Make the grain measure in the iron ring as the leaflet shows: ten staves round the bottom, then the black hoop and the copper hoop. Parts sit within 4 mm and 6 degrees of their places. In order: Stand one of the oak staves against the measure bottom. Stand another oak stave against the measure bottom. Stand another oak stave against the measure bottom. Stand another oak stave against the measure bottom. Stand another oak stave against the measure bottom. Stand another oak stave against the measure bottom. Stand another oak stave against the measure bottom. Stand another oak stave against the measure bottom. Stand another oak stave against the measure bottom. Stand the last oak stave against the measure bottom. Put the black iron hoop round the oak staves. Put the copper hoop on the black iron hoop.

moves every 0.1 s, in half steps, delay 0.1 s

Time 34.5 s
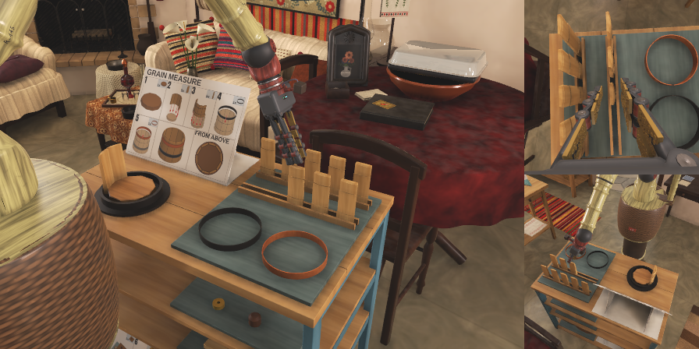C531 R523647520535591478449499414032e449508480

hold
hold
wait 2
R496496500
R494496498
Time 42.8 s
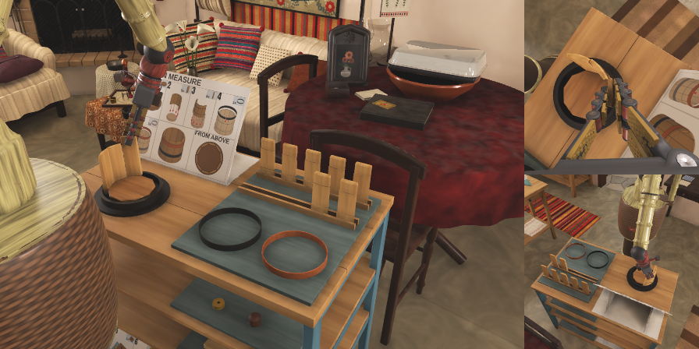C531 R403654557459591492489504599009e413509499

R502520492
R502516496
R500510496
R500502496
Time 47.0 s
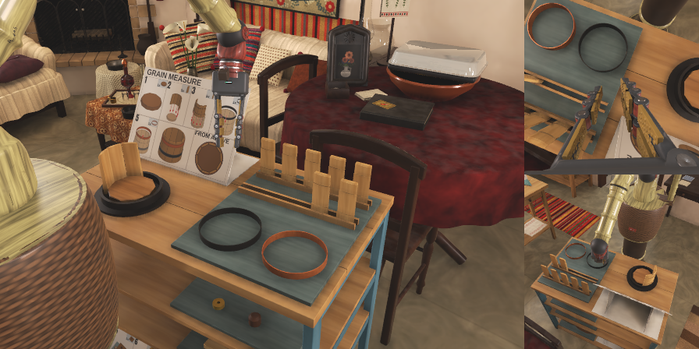C531 R480643531496591458400499507032e439511491

R583498468500456498500
R583496470500458498500
R583498470500458498500
R581498470500456498500
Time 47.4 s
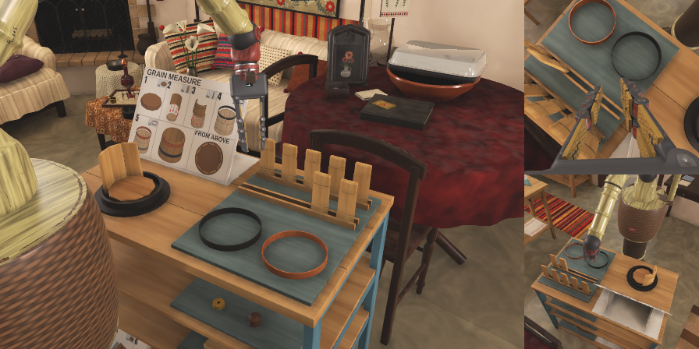C531 R496642525508591459402499478032e443511488

R581498468500456498500
R581498468500456498500
R581498468500458498500
R581498468500458498500
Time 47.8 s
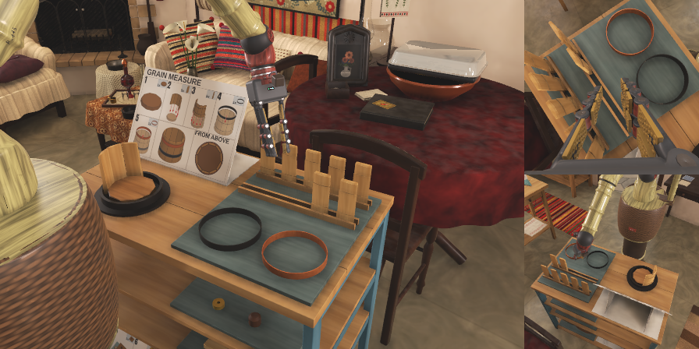C531 R512642520520591463413499450032e447510483

R581498470500456498500
R579502470500456498500
R577508470500456498500
R561516477500462498500
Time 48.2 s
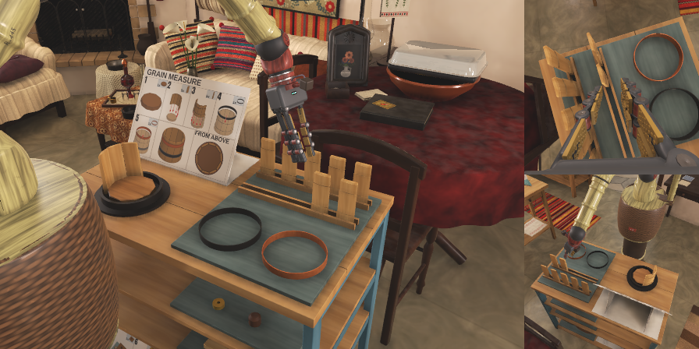C531 R529643514530591471431499427032e453509478

R537520484500470498500
R514516493500480498500
R502506498
hold
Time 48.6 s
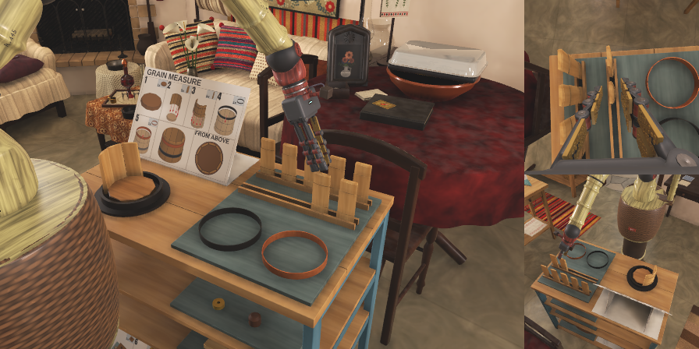C531 R538647511535591478448499414032e457511474

hold
hold
R498510498
R498526498
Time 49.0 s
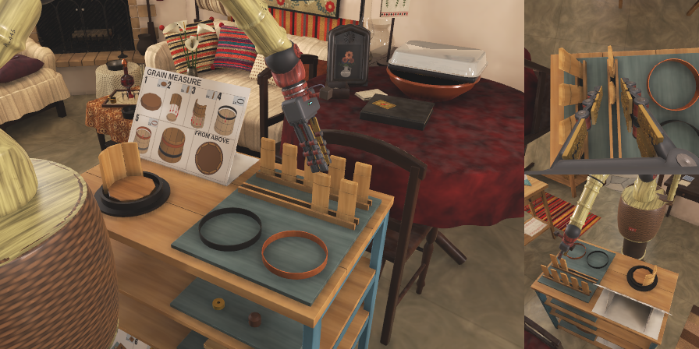C531 R538647511536591478449499414032e457511474

R496542498
R496548500500500500488
R496538500
R496524500
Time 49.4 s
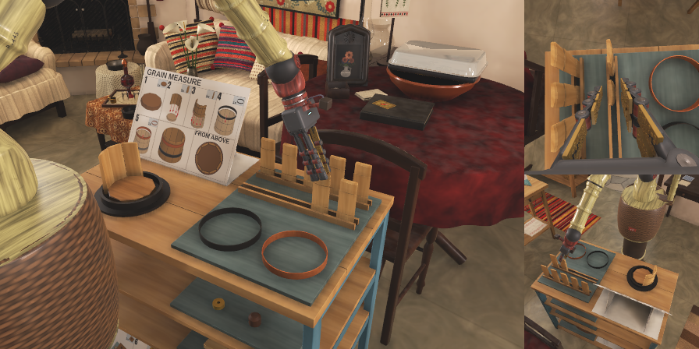C531 R538655511536591478449499414032e459516476

hold
R496498498
hold
R498496498500500500478
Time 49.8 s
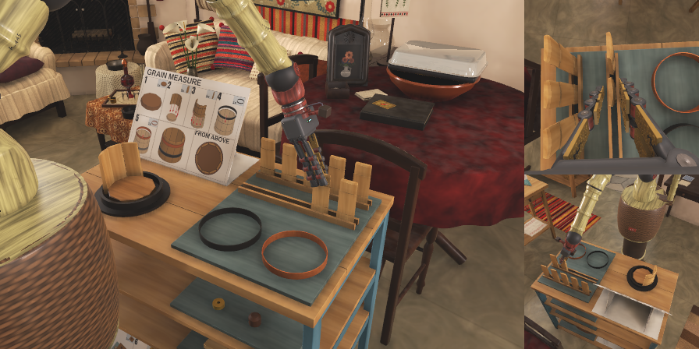C531 R538658511536591478449499414022e459518477

hold
hold
hold
hold
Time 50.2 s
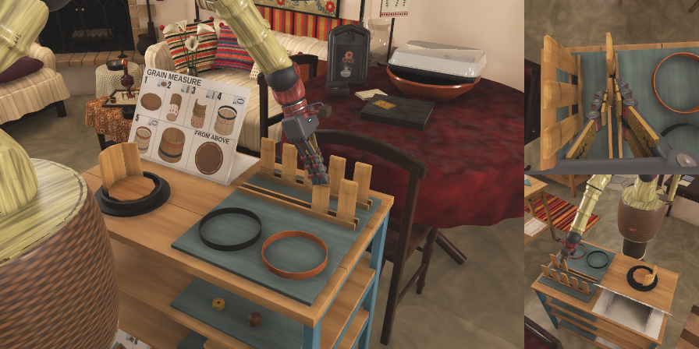C531 R538658511536591478449499414009e459518477

hold
R496494498
R496478498
R494456500
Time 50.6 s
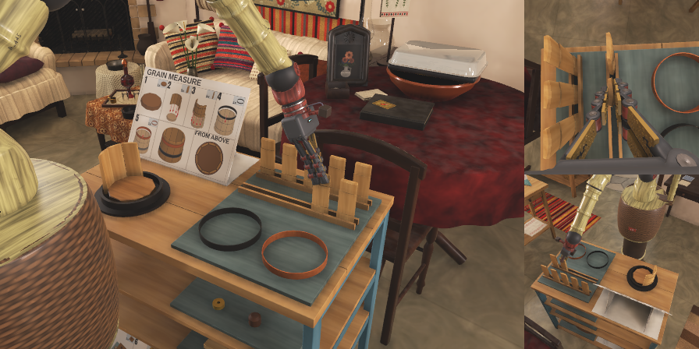C531 R538658511536591478449499414009e459518477

R482432501502502500500
R460424500502504500500
R430436501502508498500
R402460502502512498500
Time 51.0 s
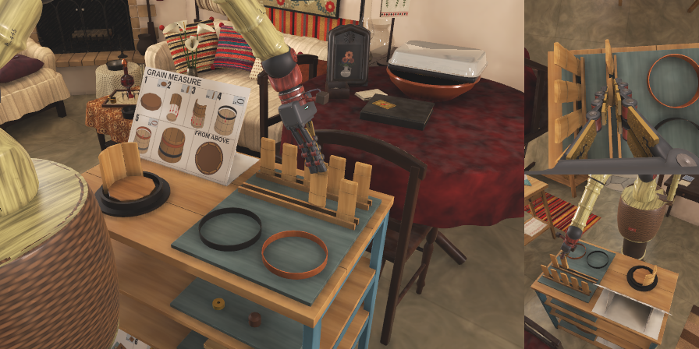C531 R535648511536591479448501414009e455509474

R388484501500512500500
R386494503502512500500
R386500503502512500500
R384500503502514500500
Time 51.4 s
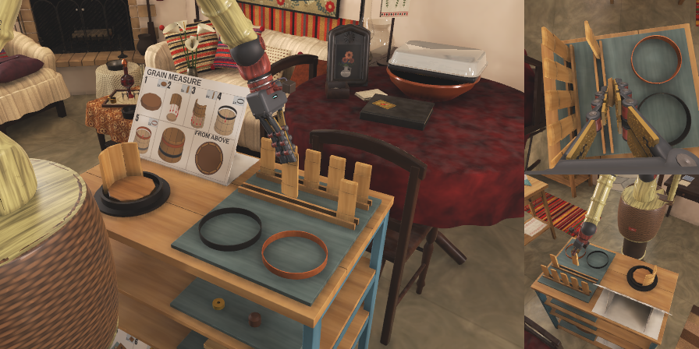C531 R514643512536591477442503418009e444500475

R384500501502514500500
R384500501502512500500
R384500501504512500500
R384500501504512500500
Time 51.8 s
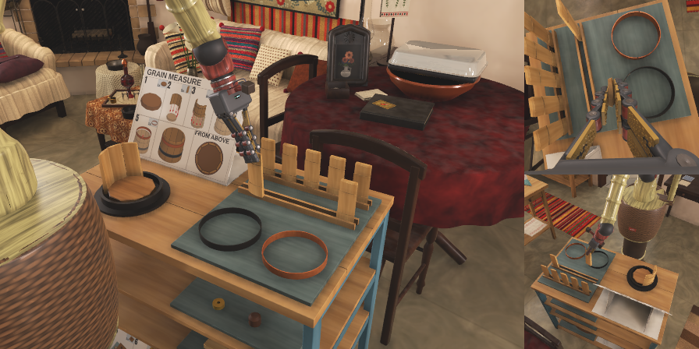C531 R492643512535590476435505424009e432495477

R386502501502514500500
R388502503502514500500
R386502501502512500500
R386500501502512500500
